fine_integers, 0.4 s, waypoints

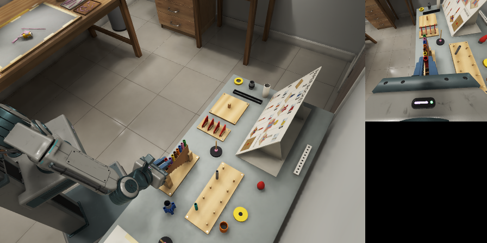R 434 -377 967, 74 32 -59, 35 -93 -8, 11. Base. Camera 336 -794 1785, 25 52 -81, 82 -56 -11
43414,-37683,96671,-25825,-4064,-12783,1122,0,0,0

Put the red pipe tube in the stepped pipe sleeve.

43686,-37007,95031,-26821,-4690,-12295,744,12,0,-2
